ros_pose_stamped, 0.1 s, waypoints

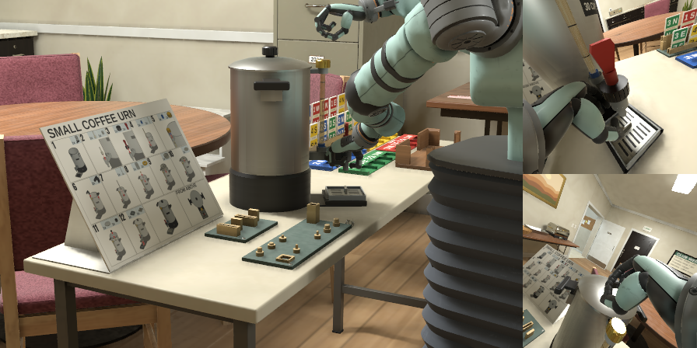R 557 -82 403, 21 58 -79, 79 38 49, 0, tips 14 33 89, 17 42 91, 6 37 57. L 534 -150 86, 24 -41 -88, -88 -47 -2, 13, tips 14 -22 91, 14 -57 91, 5 -37 62. Base. Camera -584 1438 548, 64 -73 -24, -75 -66 0
right_pose: {position: {x: 0.5566, y: -0.0816, z: 0.4032}, orientation: {x: -0.455, y: -0.829, z: -0.321, w: 0.048}}
right_gripper: {position: 0.0000}
right_thumb: {thumb_x: 0.0142, thumb_y: 0.0334, thumb_z: 0.0893}
right_index: {index_x: 0.0166, index_y: 0.0425, index_z: 0.0911}
right_middle: {middle_x: 0.0057, middle_y: 0.0366, middle_z: 0.0570}
left_pose: {position: {x: 0.5343, y: -0.1501, z: 0.0863}, orientation: {x: 0.829, y: -0.503, z: 0.215, w: 0.118}}
left_gripper: {position: 0.0125}
left_thumb: {thumb_x: 0.0140, thumb_y: -0.0217, thumb_z: 0.0907}
left_index: {index_x: 0.0143, index_y: -0.0568, index_z: 0.0908}
left_middle: {middle_x: 0.0053, middle_y: -0.0368, middle_z: 0.0621}
base: {forward: 0.0000, left: 0.0000, turn_left: 0.000}

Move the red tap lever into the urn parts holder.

right_pose: {position: {x: 0.5573, y: -0.0823, z: 0.4028}, orientation: {x: -0.455, y: -0.829, z: -0.320, w: 0.048}}
right_thumb: {thumb_x: 0.0148, thumb_y: 0.0351, thumb_z: 0.0888}
right_index: {index_x: 0.0165, index_y: 0.0406, index_z: 0.0900}
right_middle: {middle_x: 0.0057, middle_y: 0.0369, middle_z: 0.0565}
left_pose: {position: {x: 0.5356, y: -0.1512, z: 0.0862}, orientation: {x: 0.825, y: -0.510, z: 0.214, w: 0.119}}
left_gripper: {position: 0.0126}
left_thumb: {thumb_x: 0.0142, thumb_y: -0.0215, thumb_z: 0.0908}
left_index: {index_x: 0.0142, index_y: -0.0571, index_z: 0.0908}
left_middle: {middle_x: 0.0053, middle_y: -0.0369, middle_z: 0.0622}
base: {forward: 0.0025, left: -0.0131, turn_left: 0.013}
